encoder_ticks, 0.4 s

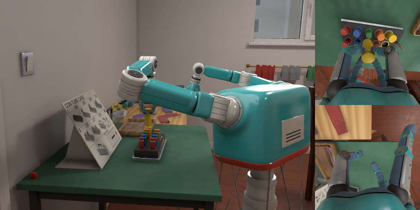R joints 93 47 -64 73 84 -90 -130, 619 -205 151, 25 4 -97, -97 9 -24, 31, tips 0 -22 123, 90 0 114, 0 22 123, -96 0 108. L joints 94 79 -63 112 -70 100 60, 418 298 196, 0 -1 -100, 100 6 0, 24, tips 0 20 123, 18 0 123, 0 -18 122, -20 0 123. Torso joints 308. Base. Camera -619 1163 481, 73 -65 -19, -66 -75 1
3103,2587,1323,2882,3008,1029,569,31,0,-22,123,90,0,114,0,22,123,-96,0,108,3117,2945,1336,3320,1256,3188,2735,24,0,20,123,18,0,123,0,-18,122,-20,0,123,308,0,0,2048

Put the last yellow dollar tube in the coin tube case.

3103,2587,1324,2883,3008,1029,570,31,0,-22,123,94,0,111,0,22,123,-96,0,109,3141,2770,1307,3247,1206,3168,2837,10,0,2,114,-6,2,109,-2,5,109,6,2,108,308,0,0,2048
